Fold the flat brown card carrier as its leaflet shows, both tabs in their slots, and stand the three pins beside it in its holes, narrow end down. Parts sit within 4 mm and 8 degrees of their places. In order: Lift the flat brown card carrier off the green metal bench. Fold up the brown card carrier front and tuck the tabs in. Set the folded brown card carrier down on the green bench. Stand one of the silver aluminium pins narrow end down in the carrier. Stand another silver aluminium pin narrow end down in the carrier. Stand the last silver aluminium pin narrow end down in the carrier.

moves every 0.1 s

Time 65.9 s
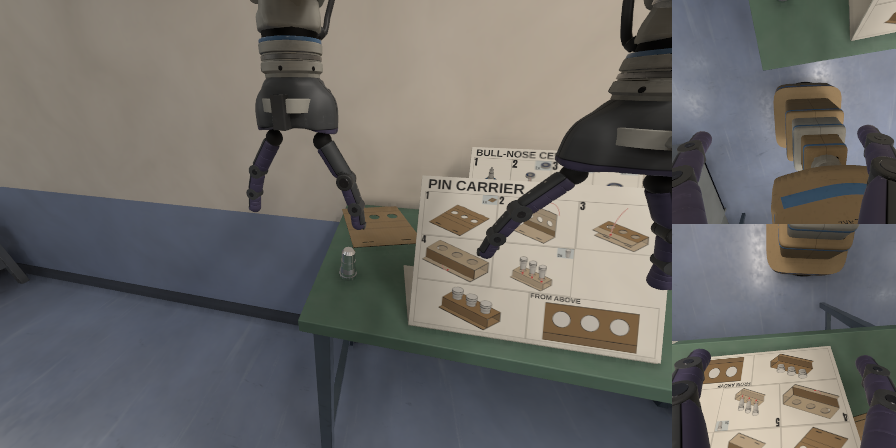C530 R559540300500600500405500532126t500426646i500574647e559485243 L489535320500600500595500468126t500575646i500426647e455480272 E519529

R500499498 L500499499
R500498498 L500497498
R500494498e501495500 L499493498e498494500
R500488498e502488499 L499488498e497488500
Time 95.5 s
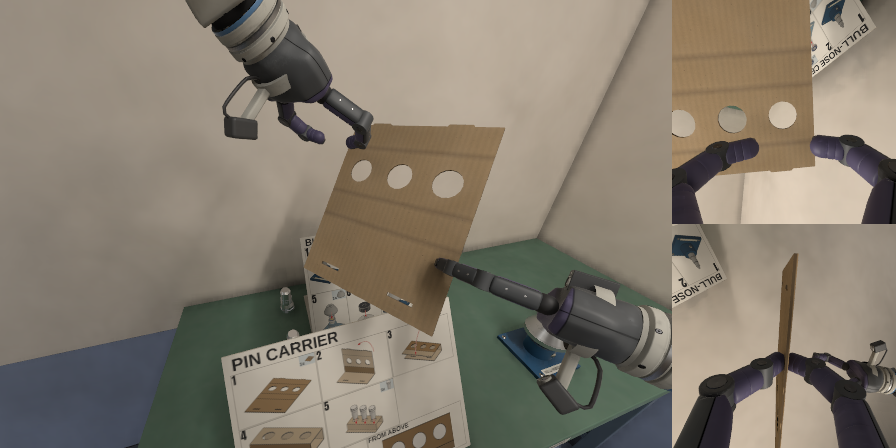C530 R533548307422501563448442437000t500494645i500507645e634534233 L500518335544571555422501562040t500529630i500472630e418483283 E519529

hold
hold
L498499499
L497499499
hold
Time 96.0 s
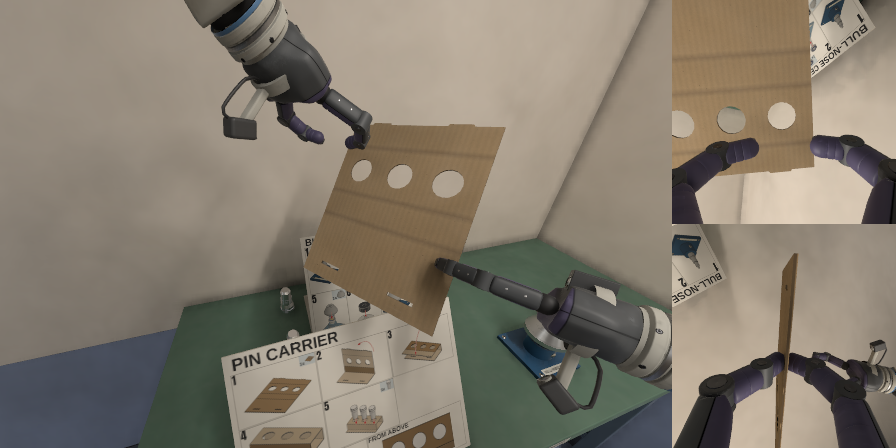C530 R533548307422501563448442437000t500494645i500507645e634534233 L500518336544571555422501562040t500529630i500472630e418483283 E519529

hold
hold
Lt500501502i500498502
Lt500509510i500488510
Lt500527517i500472517
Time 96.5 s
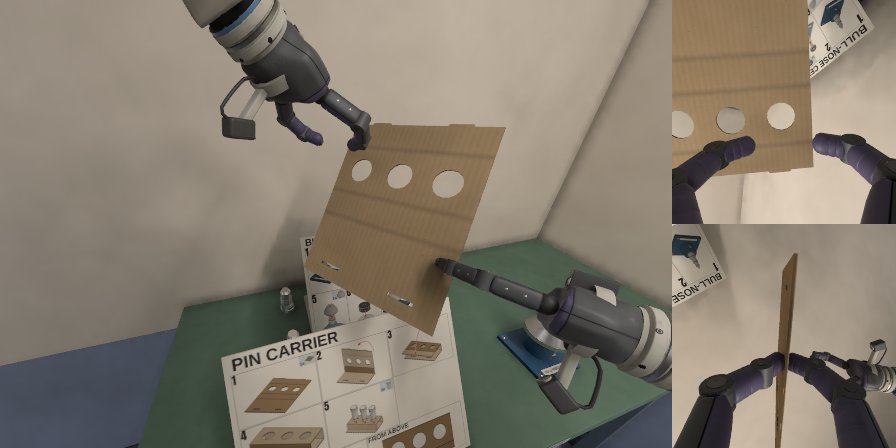C530 R533548307422501563448442437000t500494645i500507645e634534233 L499518336544571555422501562053t500535637i500465637e418483283 E519529

Lt500535514i500465514
Lt500531507i500471507
Lt500520500i500481500
Li500490499
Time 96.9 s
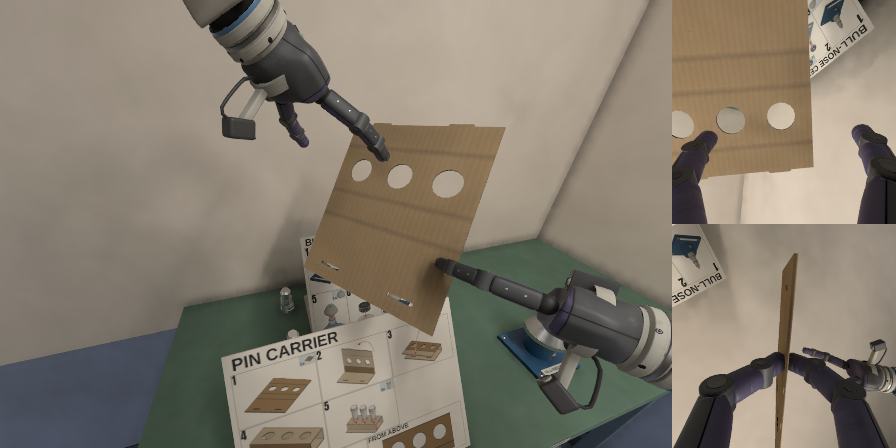C530 R533548307422501563448442437000t500494645i500507645e634534233 L499518336544571555422501562126t500572647i500429647e418483283 E519529

Lt500504498
Lt500502499
Rt500523486 L497499500499500499500t500489500i500512500
L493499501497499498500t500486500i500512500
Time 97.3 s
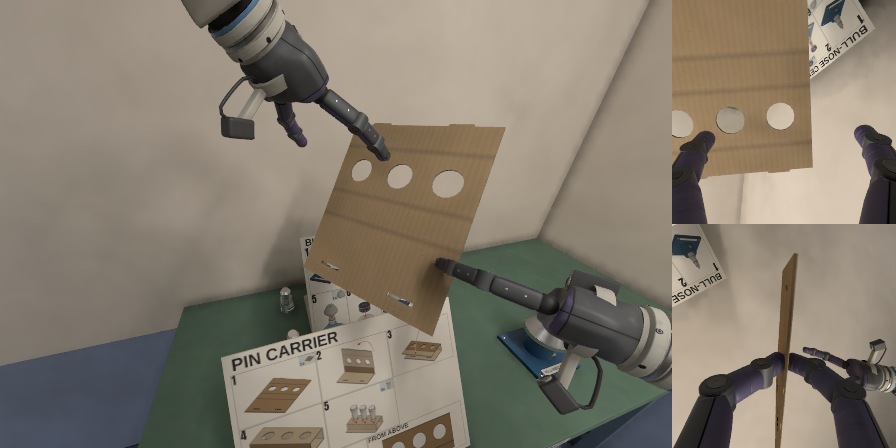C530 R533548307422501563448442437000t500494645i500507645e634534233 L499518336545571554422502562119t500568647i500433648e417483283 E519529

L487499502493499496500i500510500e490504503
L480498504487499494500t500493499i500510499
R499499499501500499500 L474498506484498492500t500495500i500511500
R501499500503500498500 L471499507483498492500t500495500i500511500
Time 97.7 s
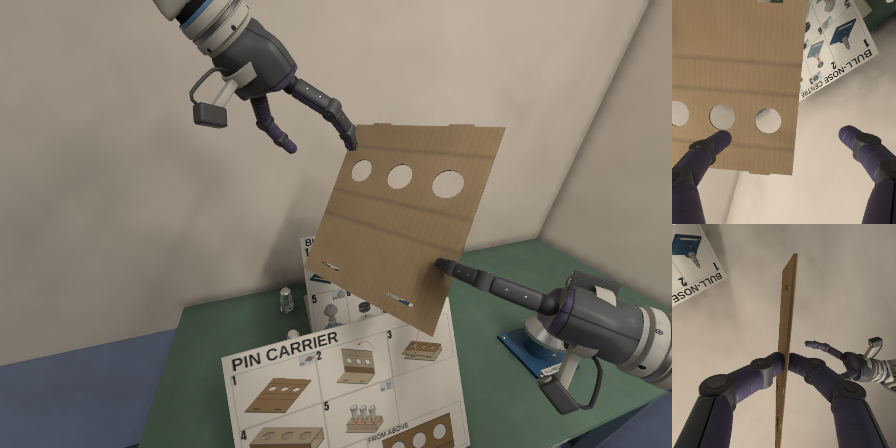C530 R534548307422501563448443436000t500494645i500507645e634534233 L491518338550576542421521558094t500557646i500446647e411487285 E519529

R504500502506499496500 L472499506482498492500t500494500i500511500
R507501503510497495500 L475499504482498491500t500493500i500511500
R509502505513496493500 L477501502482498491500t500493500i500511500
R510502505514496492500 L480503499482498492500t500492500i500511500
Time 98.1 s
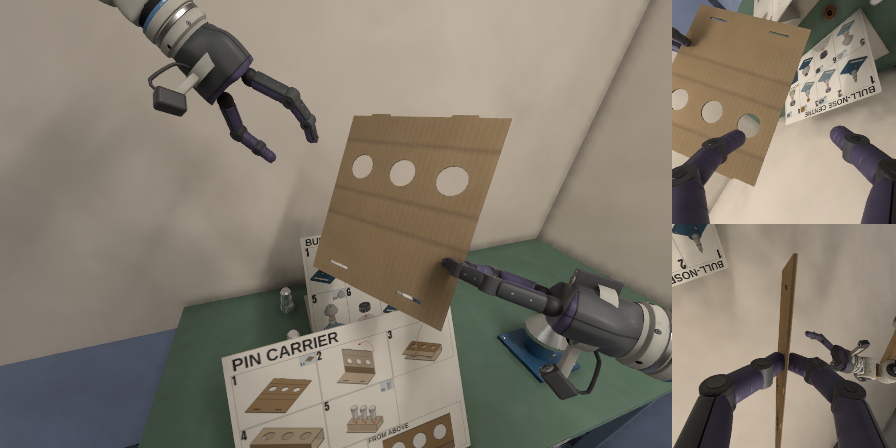C530 R536549309420499560446455429000t500494645i500507645e635536232 L482518339558577526424541549076t500550646i500457647e404492289 E519529

R511502505515496492500 L484503496482498492500t500492500i500512500
R511502505515497492500 L487505493483498492500t500492500i500505500
R511502505515497492500 L491506490483499492500t500493500i500505500
R511501505515496492500 L494507487482498491500t500489500i500503500
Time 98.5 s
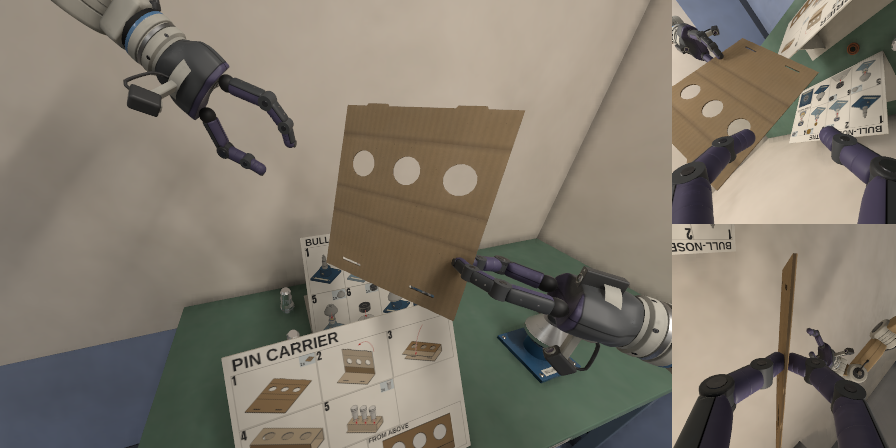C530 R541550311417496556446478418000t500494645i500507645e635538231 L477520336567574508429561534057t500540646i500466647e399498292 E519529

R511501505516496492500 L497508485482498491500t500498500i500507499
R511502506516496492500e498500505 L499510482482498491500t500496500i500502500
R510502505515496492500 L500510481482499492500t500497499i500504499
R510501505515496491500 L501511480482499491500t500492499i500509498
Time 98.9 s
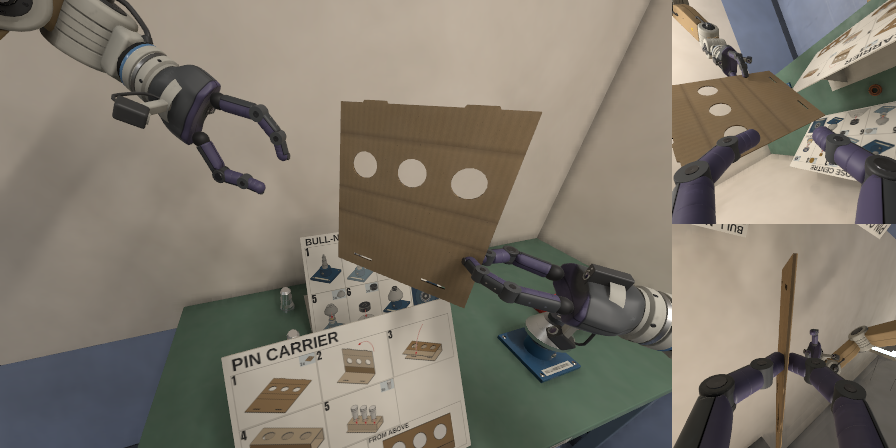C530 R545551314413494549450503413000t500494645i500507645e635539232 L476524330576564493437576514047t500534646i500471647e392508295 E519529

R511501505515497492500 L502511479482499491500t500499500i500501500e480532505
R511502505515497492500 L502511480482498491500t500499501i500496501
R511502506515496492500 L502510479482498491500i500494501
R511502506515496492500 L501510480482499491500
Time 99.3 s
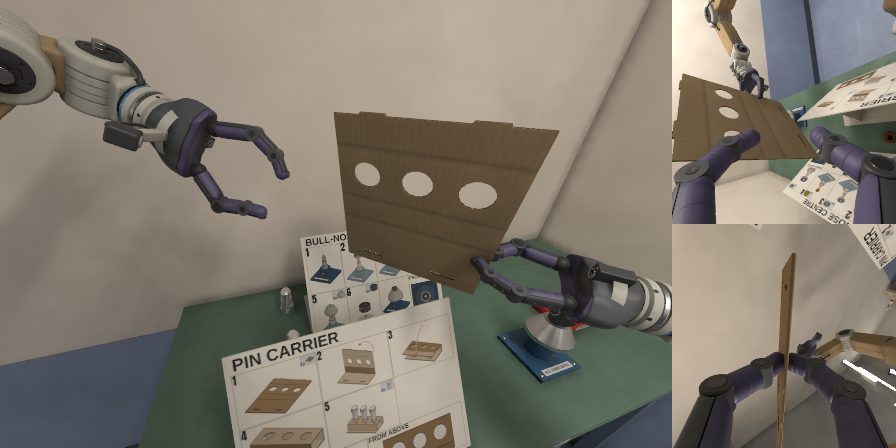C530 R550552317410495543457528414000t500494645i500507645e634539234 L477529321584551481447584492044t500531646i500471647e383522296 E519529

R511501505515496492500i500465476 L502511480482499490500
R511501505515496492500 L502512480482499490500
R511501505515496492500 L502510480482498491500
R511502505515497492500 L504508482482498491500
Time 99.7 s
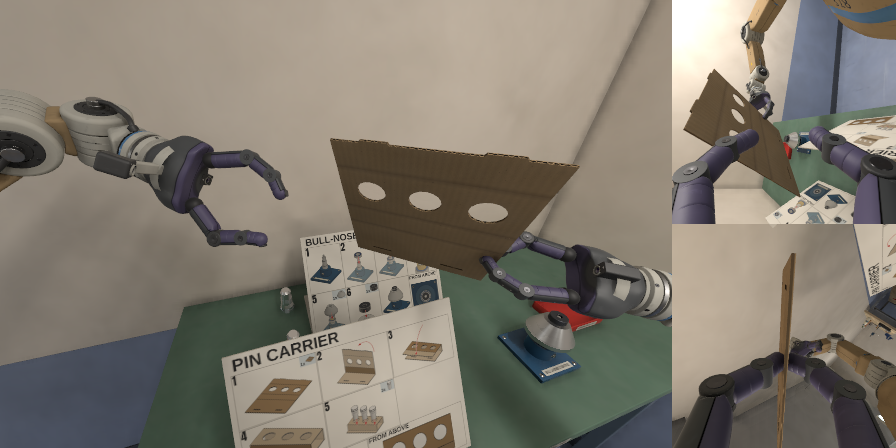C530 R555554320407497536468553422000t500494645i500507645e633540237 L479534313591531472460585466045t500531646i500470647e376535292 E519529

R511501505515497492500 L506505485482499490500
R510501505514497492500 L509503490482499490500
R509501504512497494500 L511500494482498491500
R506500502508498496500 L513497497483498491500
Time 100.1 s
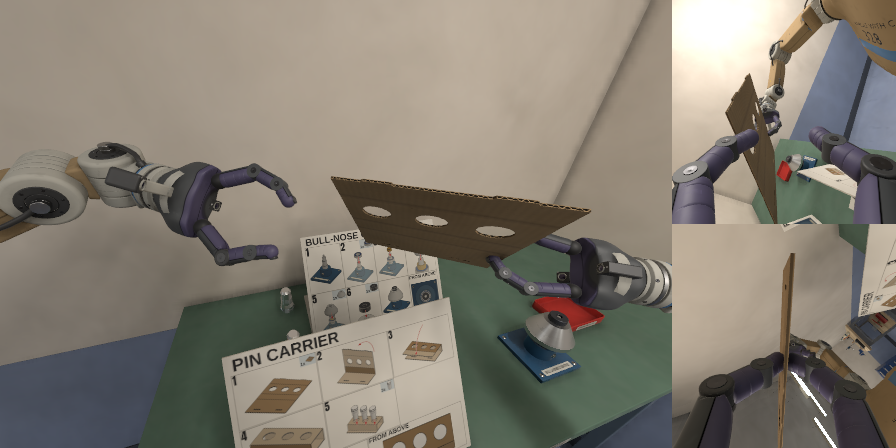C530 R559555322405500532477570432000t500494645i500507645e632540240 L483535309594511469472578444045t500531646i500470647e373542289 E519529

R503499500504499498500 L512496498486499492500
R501499499 L508496498490499494500
L504497499494499497500
R500499498500500500500
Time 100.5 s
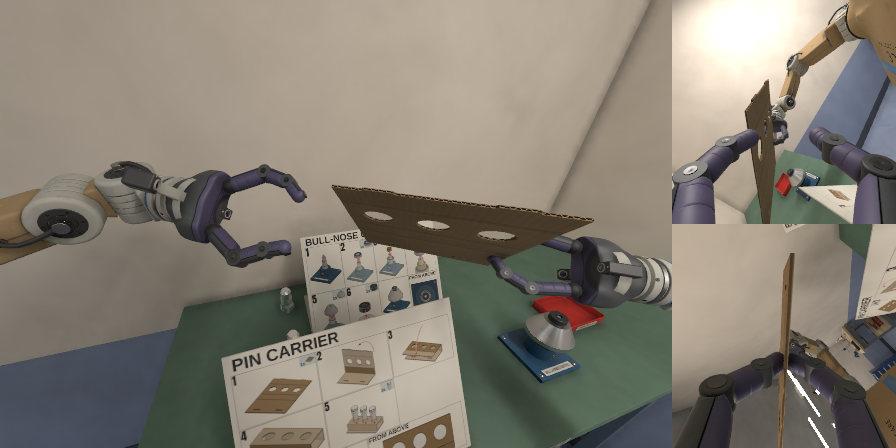C530 R559555322405500531478571434000t500494645i500507645e631540240 L486533309595501469478571434045t500531646i500470647e374544290 E519529

L501499499
L501499499500500499500
hold
hold
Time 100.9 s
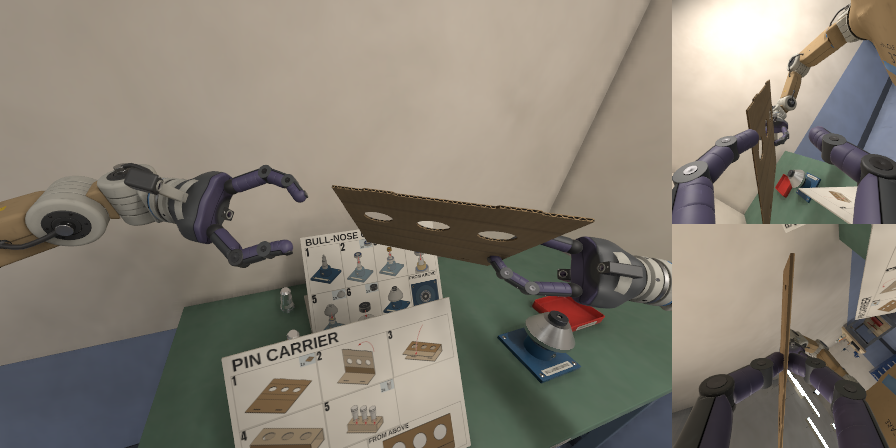C530 R559555322405500531478571434000t500494645i500507645e631540241 L486533310595500469478572434045t500531646i500470647e374544291 E519529

hold
hold
L500499498
L501499498
L502499498
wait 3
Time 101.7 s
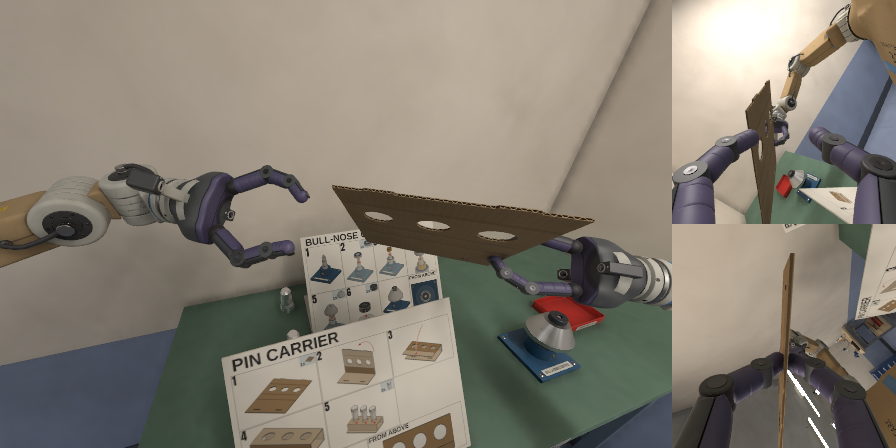C530 R559555322405500531478571433000t500494645i500507645e631540240 L486534309595500469478572434045t500531646i500470647e374544291 E519529

L502496500t500494500i500505500
L506494504500501500500
L512490510500502500500t500494500i500505500
L517486514500502500500t500498500i500501500e519491522
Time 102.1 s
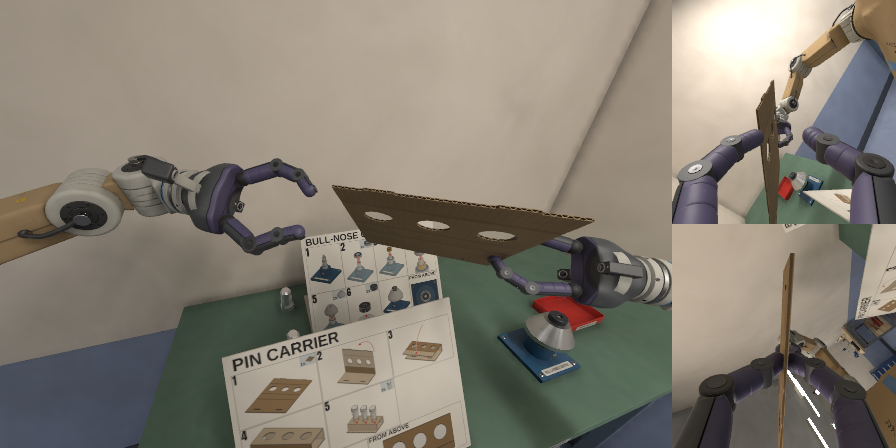C530 R560555322405500532478571434000t500494645i500507645e631540241 L489532312594500467477572434034t500525646i500474647e377543295 E519529

L521486511500502500500t500494498i500507498
L521489505t500499500i500503500
L520494498t500496499i500505499
L518497494500500500500t500502501i500499501
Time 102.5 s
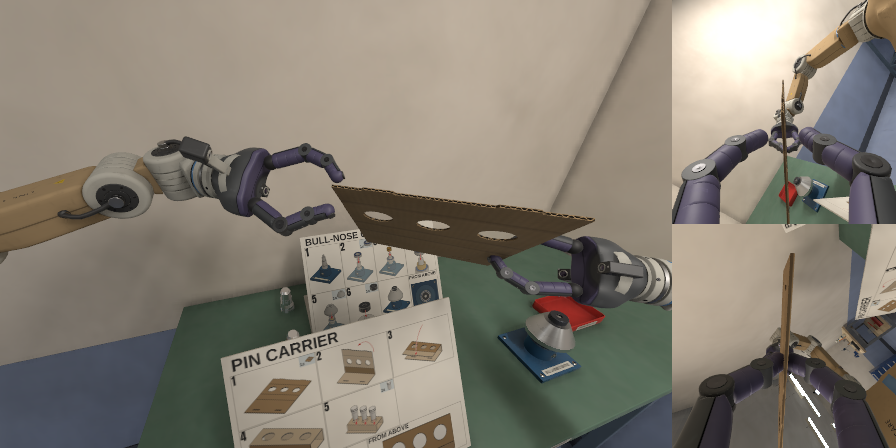C530 R559555322405500531478571433000t500494645i500507645e631540240 L498527315594500465476571434026t500521646i500479646e384540302 E519529

L514498493
L509499495
hold
hold
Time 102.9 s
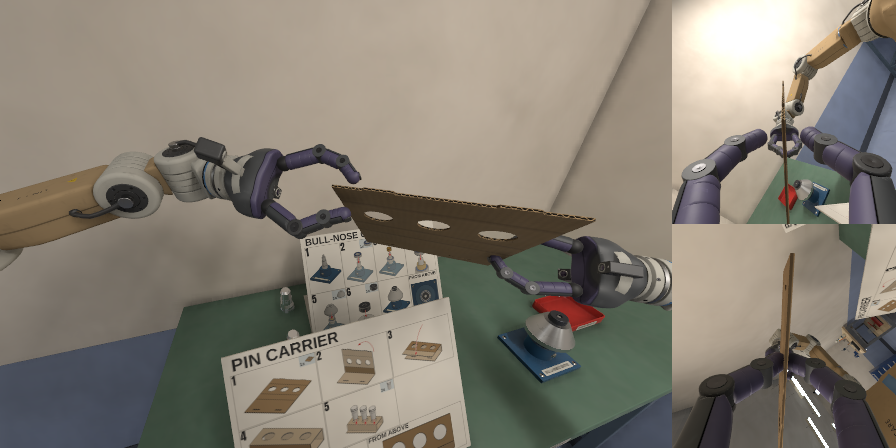C530 R559555322405500531478571434000t500494645i500507645e631540240 L501527314594500465475571434029t500523646i500477647e386540304 E519529

Rt500522487
Lt500494500i500505500
hold
Lt500494500i500505500
Lt500494500i500505500
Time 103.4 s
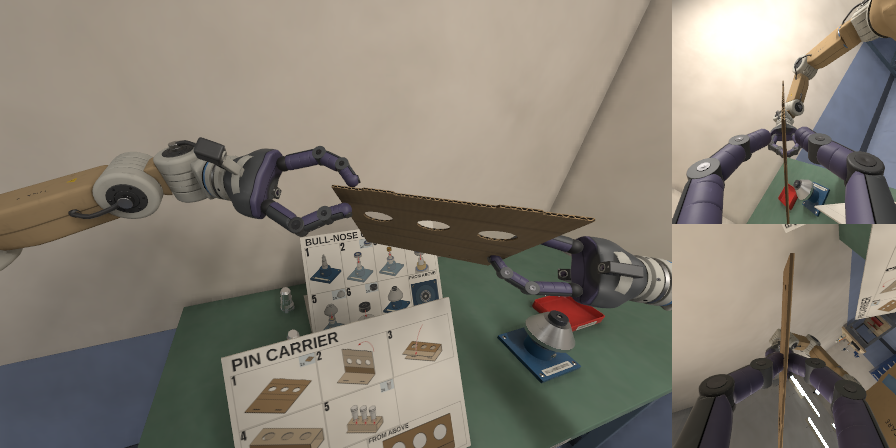C530 R559555322405500531478571434000t500494645i500507645e631540240 L501527314594500465476571434019t500517646i500482647e386540304 E519529

Lt500494500i500505500
Lt500494500i500505500
Lt500494500i500505500
Lt500494500i500505500
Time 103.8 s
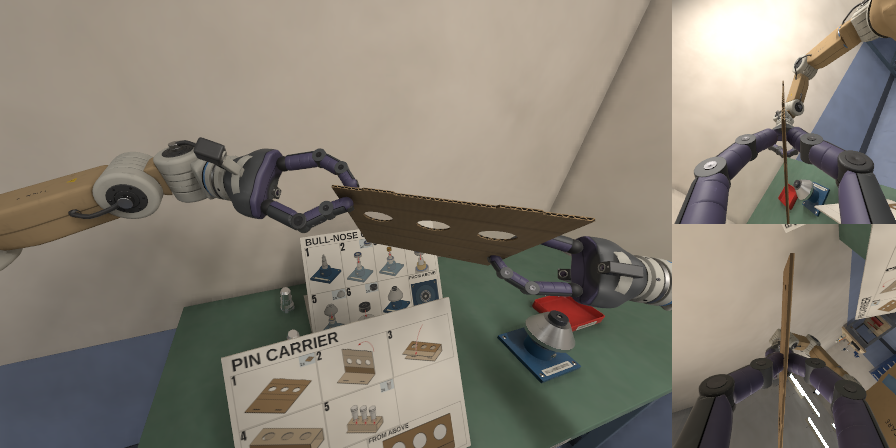C530 R559555322405500531478571433000t500494645i500507645e631540240 L501527314594500465476571434008t500511646i500486647e386540304 E519529

Lt500495500i500505500
Li500505500
Lt500495497i500507497
Lt500485492i500521489
Lt500477485i500532479
L500498498t500475484i500535476
hold
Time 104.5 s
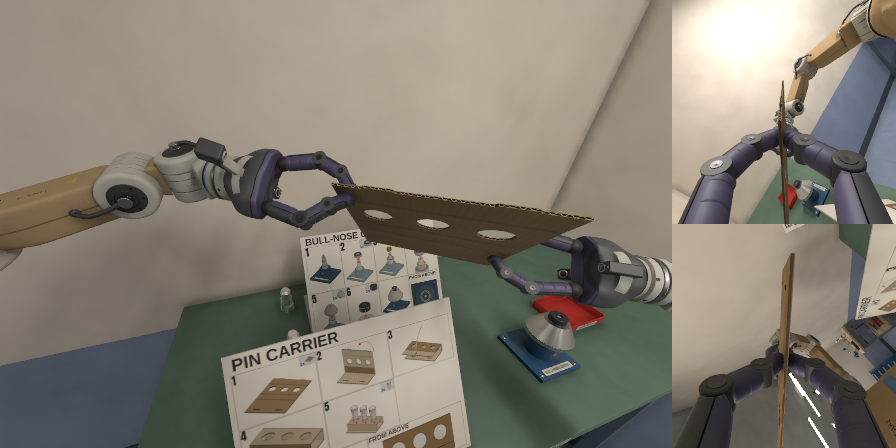C530 R559555322405500531478571434000t500494645i500507645e631540240 L502527314594500465476571434000t500504645i500492646e386540304 E519529

hold
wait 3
R500500497494500503500 L499498500507500498500
R499502496487500505500 L500498501513500495500
R499504495483500506500 L501497502517500493500
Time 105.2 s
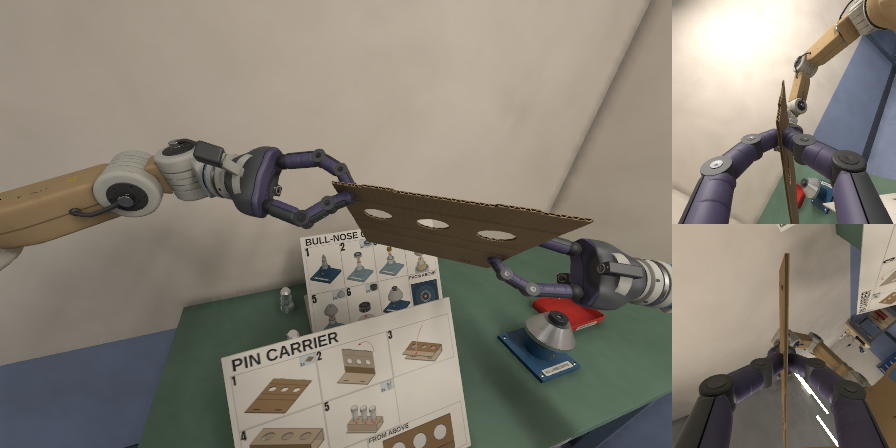C530 R559555322405500531476564427000t500494645i500507645e632541240 L502527314594500465478578441000t500504645i500491646e387539304 E519529

R499503495483500506500e501504500 L501497502517500493500
R498503494483500507500e500503500 L501497502517500493500
R498502495483500507500 L500499502517500494500
R499501498484500506500 L500502500517500494500
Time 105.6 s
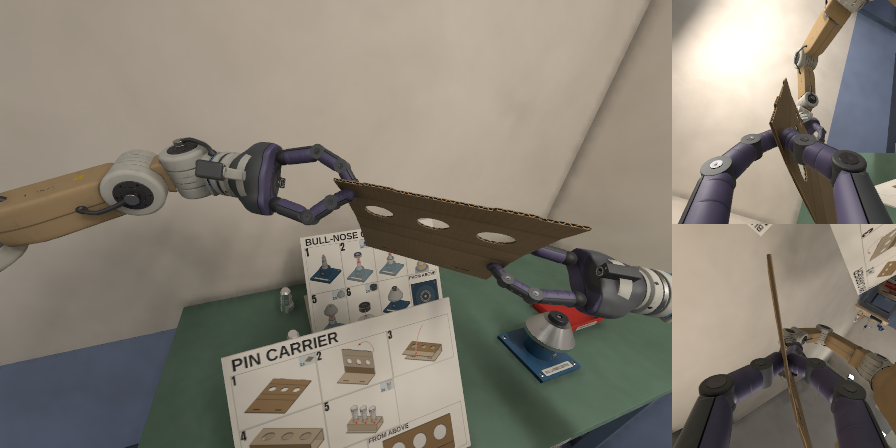C530 R559557320405499532471542414000t500494645i500507646e632542239 L502527315594500465486591462000t500504645i500491646e387539305 E519529

R500499500484500506500 L500506497517500494500
R500497501484500506500 L499509496516499493500
R499495500483500506500 L499510496516499493500
R498494500483500507500 L500510497517500494500
